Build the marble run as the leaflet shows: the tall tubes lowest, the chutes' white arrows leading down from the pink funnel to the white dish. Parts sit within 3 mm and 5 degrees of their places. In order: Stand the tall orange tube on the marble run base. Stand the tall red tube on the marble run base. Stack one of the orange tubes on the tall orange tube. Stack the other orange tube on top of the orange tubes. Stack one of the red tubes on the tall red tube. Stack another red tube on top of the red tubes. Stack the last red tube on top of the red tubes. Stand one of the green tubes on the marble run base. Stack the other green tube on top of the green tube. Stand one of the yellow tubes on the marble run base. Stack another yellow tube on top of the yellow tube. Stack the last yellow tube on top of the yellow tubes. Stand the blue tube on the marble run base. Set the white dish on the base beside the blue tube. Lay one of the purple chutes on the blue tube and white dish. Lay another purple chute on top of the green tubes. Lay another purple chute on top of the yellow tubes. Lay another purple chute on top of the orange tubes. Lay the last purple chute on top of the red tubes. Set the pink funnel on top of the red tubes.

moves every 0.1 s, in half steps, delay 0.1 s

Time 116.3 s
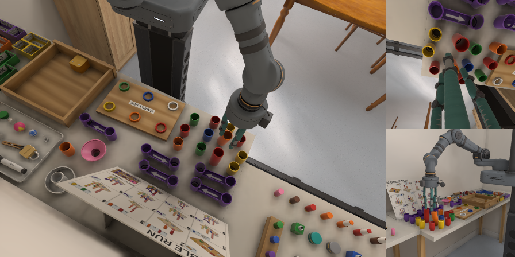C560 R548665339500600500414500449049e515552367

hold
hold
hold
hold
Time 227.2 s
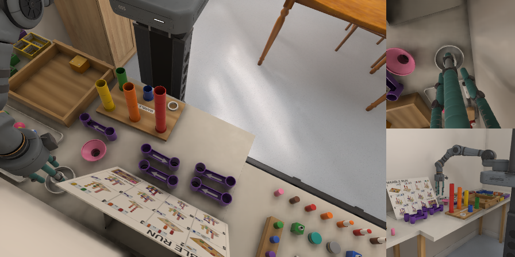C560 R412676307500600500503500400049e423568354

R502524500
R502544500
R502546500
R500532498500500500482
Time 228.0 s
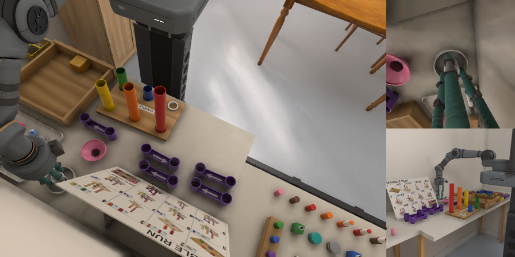C560 R412686307500600501503501400035e424576352

R500500500500500502494
hold
R500500500
hold
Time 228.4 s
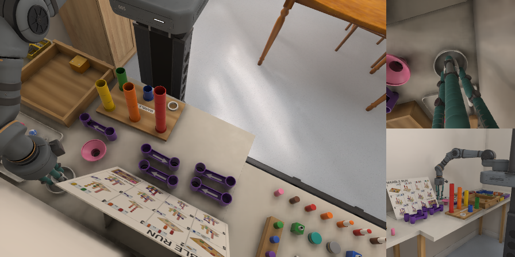C560 R412686307499600500503500400034e424575352

hold
R504478504500502500500
R509454513500508500500e500460520
R521434530500522498500e503436532
R534426549500534498500
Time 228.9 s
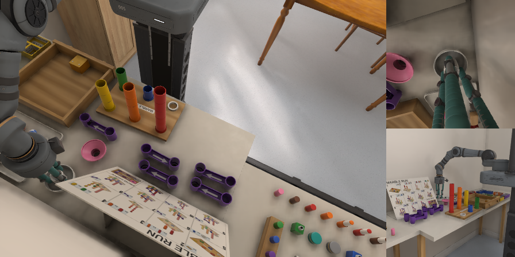C560 R413681308499600500500500400034e424571354

R543426560500542498500
R547426562502546498500
R549428565502548498500
R550430567502550498500
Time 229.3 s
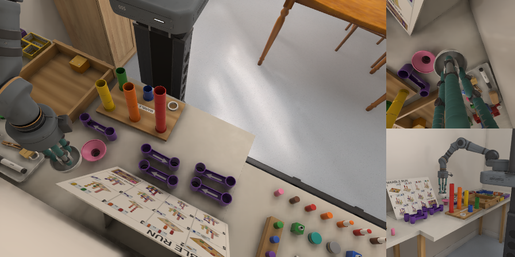C560 R423663322499600499467498406034e429547368

R550432569504552496500
R552434567504554496500
R552436567502554498500
R554438569502556498500
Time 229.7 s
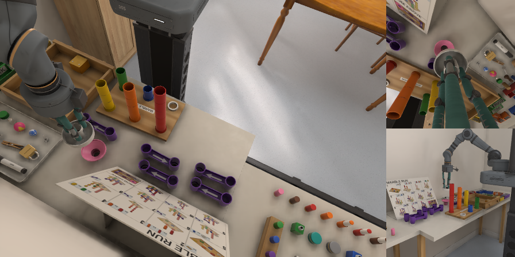C560 R434648336500600499433499426034e435532382

R558440569502558498500
R558442569504558498500
R560446570504560498500
R564450570502562498500
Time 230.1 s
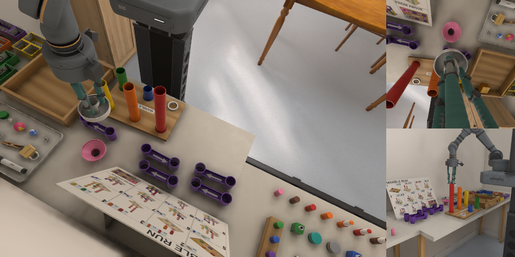C560 R444636349499600499410499456034e439523394

R570458572502564498500
R574468571502566496500
R578484567502568496500
R583500564502570498500e530498529
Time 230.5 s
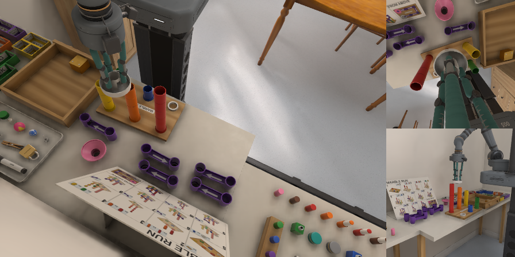C560 R459627364499600499400499502034e444516408

R585522558502566498500e539510513
R586540552502562496500
R581556541502558496500
R576570531502552496500
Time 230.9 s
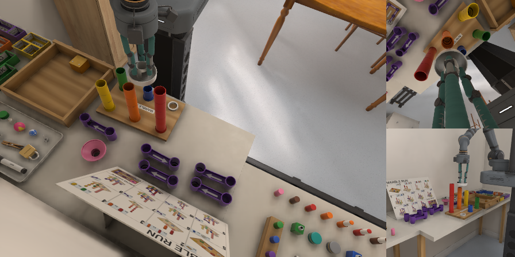C560 R477631377499600499413499550034e452517412

R568580522500546498500
R563586520500542498500e576546463
R555592517500534496500e576550457
R545596510500528496500
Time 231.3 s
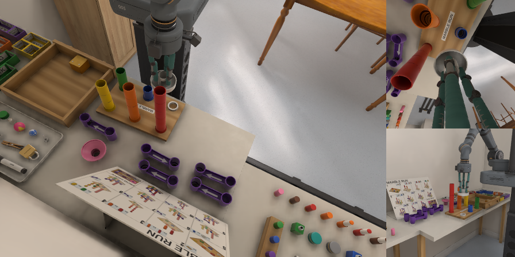C560 R492648383499600500436499577034e467525405

R532600507500520498500
R520596506498510498500e561572467
R510580501498504498500e545560472
R504562498e528548480
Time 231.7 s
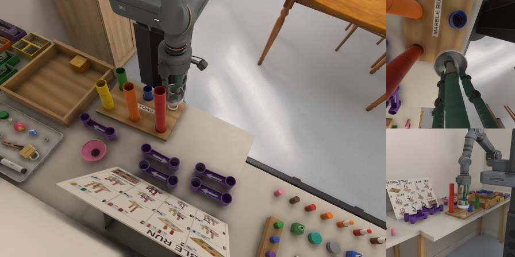C560 R499669385499600500449499586034e482540397

R500534498e513528489
R500510500
hold
hold
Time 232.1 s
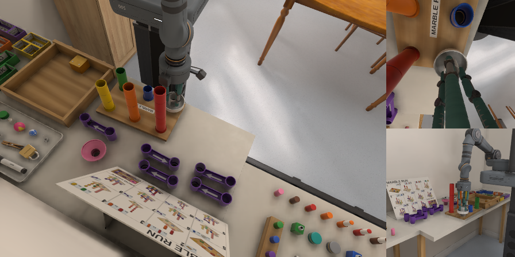C560 R499677384500600500449500586034e486546394

hold
R498504500
R498508502
R498510502
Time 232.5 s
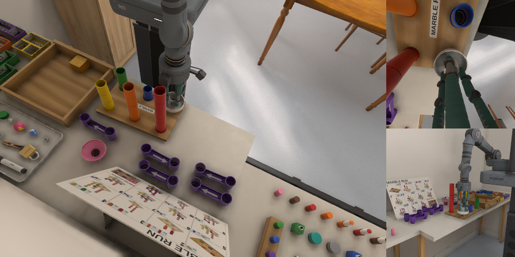C560 R499678384500600500449500586034e486547394

R500510500
R500510500
R500510500
R500510500
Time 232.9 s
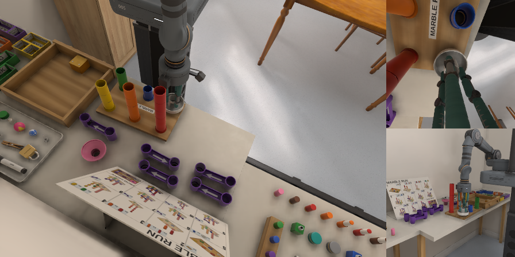C560 R499680385500600500449500586034e487549394

hold
hold
R500502500500500500515
hold
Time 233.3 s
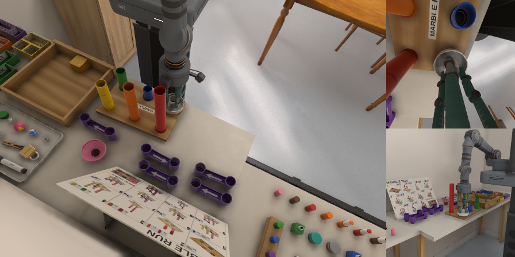C560 R499681385500600500449500586035e487550393

hold
hold
hold
hold
hold
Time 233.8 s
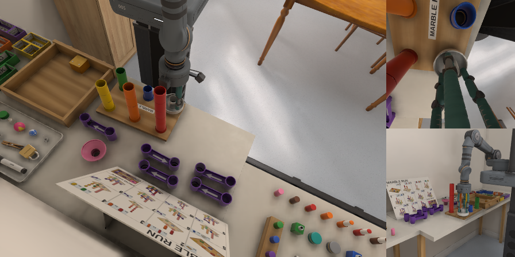C560 R499681385500600500449500586049e487550393

hold
R500472500
R500440500
R496416500500502500500
R490402497500504500500
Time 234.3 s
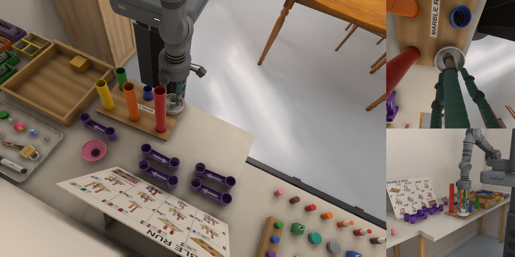C560 R499672385500600500449500586049e485544395

R478398494500508500500
R463402491500516502500
R441414485502524502500
R423424481502532502503
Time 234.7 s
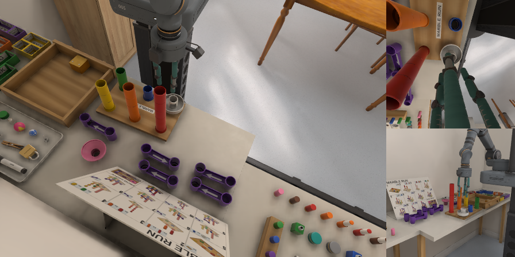C560 R491648382501600499460501592049e468524403

R410438476502538502500
R404450471500542502503
R403460467500544502500
R401470463502546502500
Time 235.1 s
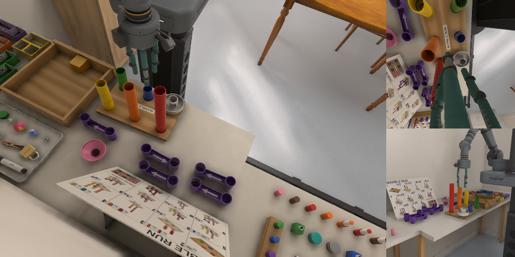C560 R471637377501600500489500599053e451517408

R397482457502548502500
R398494453500548502500
R402508449500546502500
R406526450500546502503
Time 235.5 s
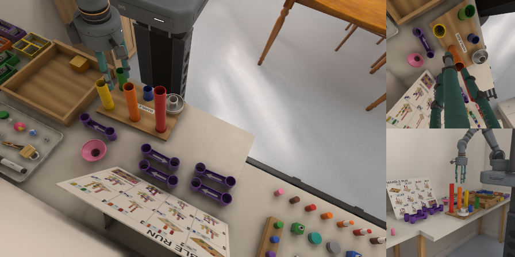C560 R453634368501600500520499598053e442517408

R418550453498540502500
R431570460498532504500
R452588472498520504500e481562444
R473602484498512502500e489572445
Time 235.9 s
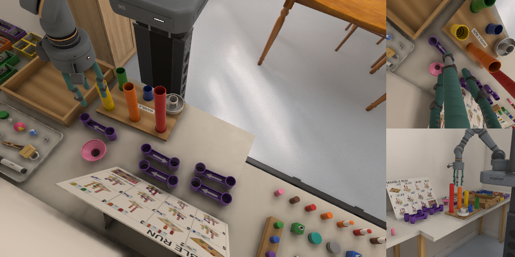C560 R436649359501600501547499589056e434528394

R487608493e495574441
R494604495498502502500
R498590498
R500570500
